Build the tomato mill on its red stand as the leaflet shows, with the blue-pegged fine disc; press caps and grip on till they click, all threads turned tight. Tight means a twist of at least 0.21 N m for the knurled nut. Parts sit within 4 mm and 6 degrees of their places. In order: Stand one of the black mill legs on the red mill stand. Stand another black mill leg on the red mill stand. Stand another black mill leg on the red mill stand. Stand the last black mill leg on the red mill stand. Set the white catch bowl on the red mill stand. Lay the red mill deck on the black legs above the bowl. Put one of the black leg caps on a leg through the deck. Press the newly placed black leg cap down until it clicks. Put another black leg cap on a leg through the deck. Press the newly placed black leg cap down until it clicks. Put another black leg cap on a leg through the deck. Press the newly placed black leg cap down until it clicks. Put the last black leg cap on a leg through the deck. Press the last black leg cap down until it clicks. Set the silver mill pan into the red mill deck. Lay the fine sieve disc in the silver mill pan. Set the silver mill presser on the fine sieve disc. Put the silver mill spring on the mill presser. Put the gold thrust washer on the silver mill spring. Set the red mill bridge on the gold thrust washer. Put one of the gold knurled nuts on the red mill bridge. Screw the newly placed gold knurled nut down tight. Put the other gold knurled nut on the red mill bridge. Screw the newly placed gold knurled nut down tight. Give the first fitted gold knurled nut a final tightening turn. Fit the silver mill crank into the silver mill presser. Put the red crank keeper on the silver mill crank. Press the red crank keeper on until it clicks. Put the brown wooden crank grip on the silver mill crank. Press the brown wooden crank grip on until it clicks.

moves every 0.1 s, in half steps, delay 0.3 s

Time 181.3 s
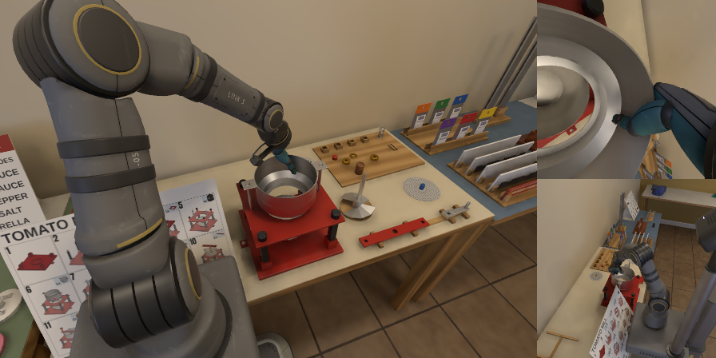C543 R513612376559579483471541586000t521540603i515545602m504544604e457517313

hold
R501512496
R502502494
R501492496
R501484496
R503484499
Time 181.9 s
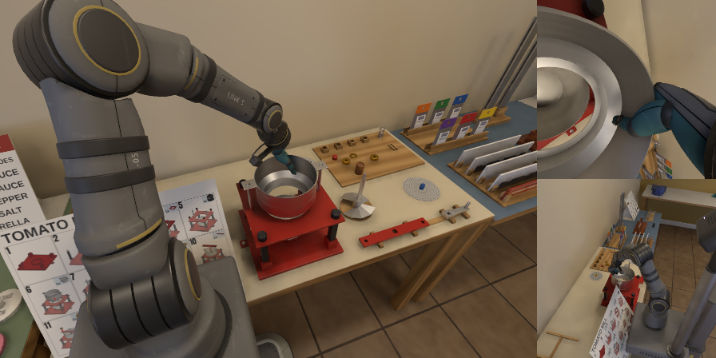C543 R513613376559579483471541586000t520539603i515546602m504544604e457517313

hold
hold
hold
R498498499
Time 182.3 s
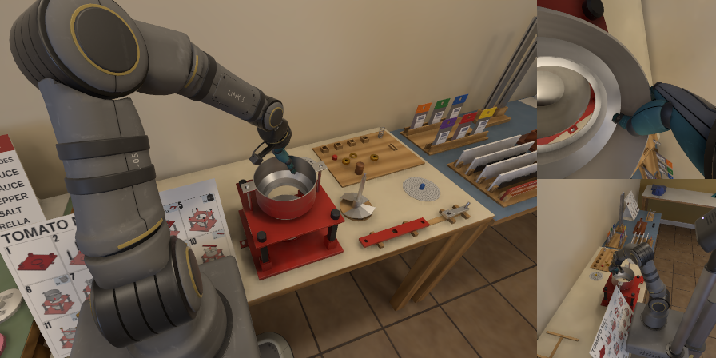C543 R513611376559579482470542586000t522541602i515546603m504545604e457517312

hold
R498498499497500501500
R497494501492498504500
R497492501487498506500
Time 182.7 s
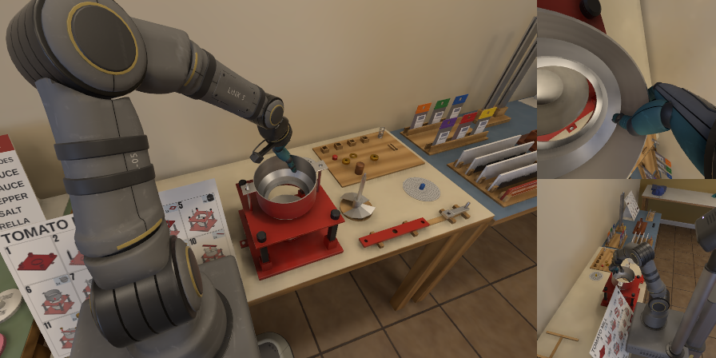C543 R513610376559579482470542586000t522541602i515546603m504545604e457516311

R497490501485498507500
R497488503485498507500
R497488503485498507500
R497490503485498506500
